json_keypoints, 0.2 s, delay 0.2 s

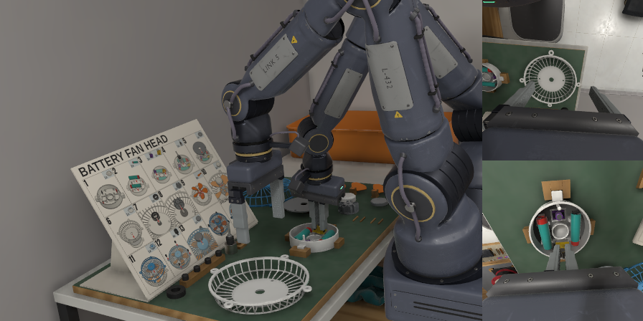R 395 -60 53, 12 -18 -98, 99 3 12, 9. L 341 259 186, 0 0 -100, 0 100 0, 110. Base. Camera -223 1109 590, 55 -79 -27, -83 -54 -11
{"right": {"points": [380.6, -39.3, 170.5, 380.8, -60.8, 51.5, 409.5, -60.1, 55.0]}, "left": {"points": [340.8, 259.3, 305.9, 340.6, 324.2, 185.8, 340.7, 194.2, 185.9]}, "base": [0.0, 0.0, 0.000]}

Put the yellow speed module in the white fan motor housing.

{"right": {"points": [380.3, -38.0, 164.2, 384.8, -59.3, 45.8, 404.9, -58.8, 48.2]}, "left": {"points": [341.0, 259.2, 305.8, 340.8, 324.3, 185.9, 340.8, 194.3, 185.8]}, "base": [0.0, -0.1, 0.000]}
